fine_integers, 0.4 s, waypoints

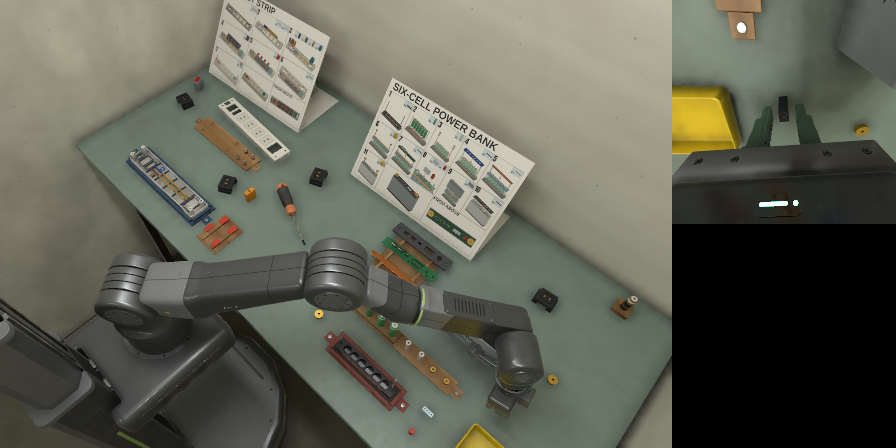R 472 -669 855, 2 -19 -98, 99 12 0, 28. Base. Camera 36 -580 1944, 39 38 -84, 70 -72 1
47170,-66893,85499,19910,22367,-1908,2799,0,0,0

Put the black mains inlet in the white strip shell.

47106,-66867,85478,19909,22367,-1909,0,-2,-16,0
